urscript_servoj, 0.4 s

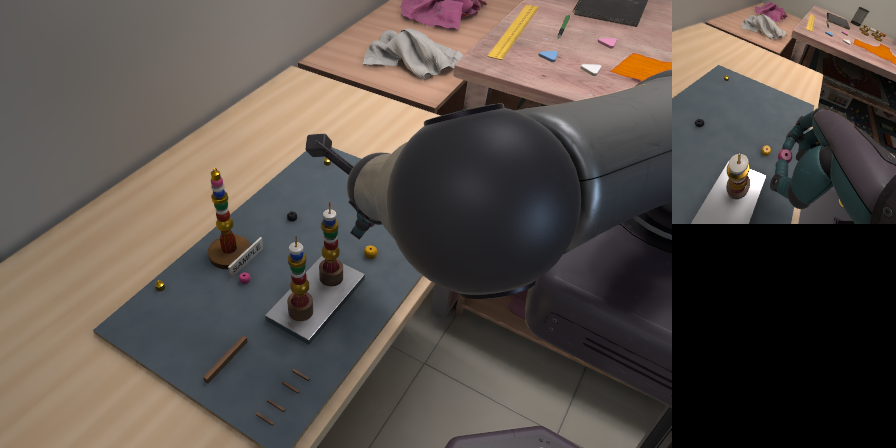R joints -75 75 -53 124 56 16 85, 423 21 897, 33 2 -94, 5 -100 0, 5, tips 18 32 106, 18 60 108, 7 43 64, -10 41 57, -22 41 52. Torso joints 801. Base. Camera 60 566 1512, 45 -58 -68, -79 -61 -1
servoj([-1.3167, 1.3157, -0.9325, 2.1655, 0.9710, 0.2794, 1.4793])
rq_move(242)
set_thumb([0.018, 0.032, 0.106])
set_index([0.018, 0.060, 0.108])
set_middle([0.007, 0.043, 0.064])
set_ring([-0.010, 0.041, 0.057])
set_little([-0.022, 0.041, 0.052])
set_torso([0.801])
set_base([0.000, 0.000, 0.0000])

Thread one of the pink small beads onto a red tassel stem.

servoj([-1.3581, 1.1719, -1.0386, 2.1671, 0.8639, 0.2700, 1.3484])
rq_move(255)
set_thumb([0.018, 0.037, 0.104])
set_index([0.019, 0.054, 0.105])
set_middle([0.007, 0.044, 0.063])
set_ring([-0.011, 0.042, 0.056])
set_little([-0.022, 0.042, 0.051])
